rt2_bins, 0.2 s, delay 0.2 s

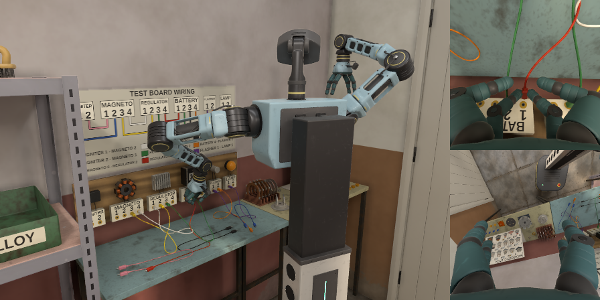R 266 -393 624, 0 0 -100, 0 100 0, 112, tips 19 -66 131, 19 66 131, -19 66 131, -19 -66 131. L 440 284 120, 34 11 -94, -31 95 -1, 29, tips 19 23 109, 19 -23 109, -19 -11 133, -19 11 133. Base. Camera -946 686 692, 90 -37 -22, -38 -93 -1

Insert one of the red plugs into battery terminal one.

0 128 128 128 128 128 128 0 128 128 128 128 128 128 128 128 128 128 128 128 132 129 129 127 130 128 187 128 128 128 128 128 128 128 128 128 128 128 128 128 128 128
